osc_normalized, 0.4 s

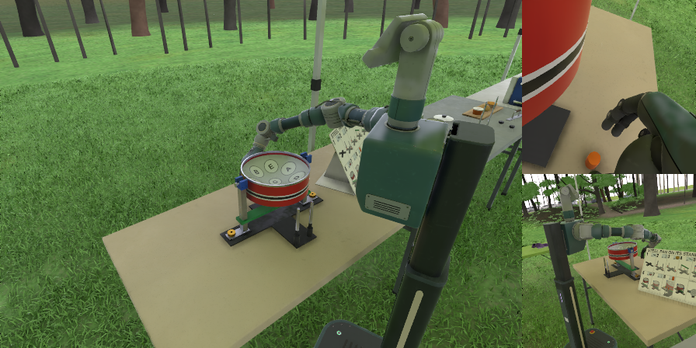R 618 -204 82, -27 15 -95, 50 87 -1, 50, tips 15 15 124, 24 79 125, 6 79 125, -10 40 66, -22 39 60. Base. Camera -30 781 822, 45 -72 -52, -85 -52 -1

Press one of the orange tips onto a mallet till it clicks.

[-0.002, 0.000, -0.096, 0.009, 0.013, -0.016, -0.04, 0.000, 0.000, 0.000, 0.000, 0.000, 0.000, 0.000, 0.000, 0.000, 0.000, 0.000, 0.000, 0.000, 0.000, 0.000, 0.000, 0.000, 0.000]
